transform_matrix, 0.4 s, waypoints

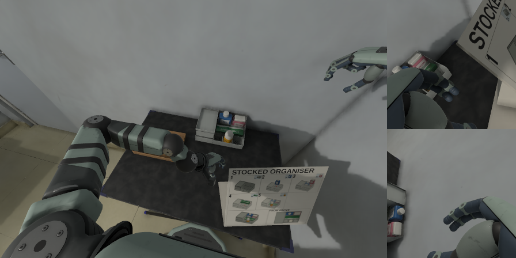R 556 -292 1271, 24 7 -97, 61 77 21, 40, tips 12 13 105, 20 66 106, 6 65 105, -8 34 55. L 386 -27 926, -12 -33 -94, -90 43 -4, 43, tips 13 -11 105, 20 -66 106, 5 -67 105, -8 -34 55. Base. Head 13 51. Camera 128 16 1504, 61 14 -78, 22 -97 0
right matrix: -0.757 0.606 0.245 0.556 0.638 0.766 0.075 -0.292 -0.142 0.213 -0.967 1.271; gripper: 0.040; thumb: 0.012 0.013 0.105; index: 0.020 0.066 0.106; middle: 0.006 0.065 0.105; ring: -0.008 0.034 0.055
left matrix: -0.418 -0.900 -0.122 0.386 -0.838 0.434 -0.332 -0.027 0.352 -0.036 -0.935 0.926; gripper: 0.043; thumb: 0.013 -0.011 0.105; index: 0.020 -0.066 0.106; middle: 0.005 -0.067 0.105; ring: -0.008 -0.034 0.055
base: 0.000 0.000 0.000
head: 0.226 0.896

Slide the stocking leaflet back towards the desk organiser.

right matrix: -0.757 0.606 0.244 0.556 0.638 0.766 0.075 -0.292 -0.142 0.213 -0.967 1.271; gripper: 0.041; thumb: 0.012 0.012 0.105
left matrix: 0.021 -0.978 -0.208 0.333 -0.833 0.098 -0.544 -0.041 0.552 0.185 -0.813 0.891; gripper: 0.039; thumb: 0.012 -0.013 0.104; index: 0.020 -0.065 0.105; middle: 0.005 -0.066 0.106; ring: -0.008 -0.034 0.056
